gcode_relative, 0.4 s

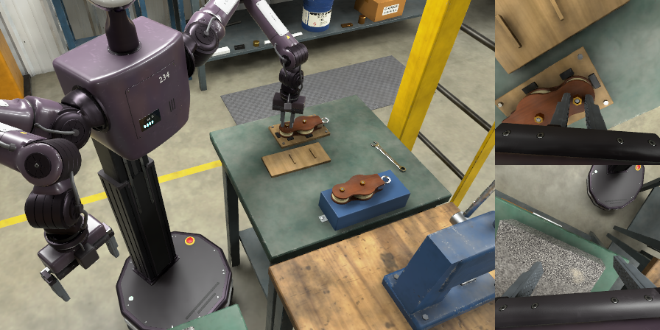R 331 -389 322, 0 0 -100, 0 100 0, 110. L 229 494 58, 0 0 -100, -91 -40 0, 22. Base. Camera 834 -521 1058, -43 55 -72, 79 61 0

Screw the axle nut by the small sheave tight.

T2 G91 G1 X0.1 Y-0.8 Z0.8 A0.2 B-0.3 C12.4 S21.9
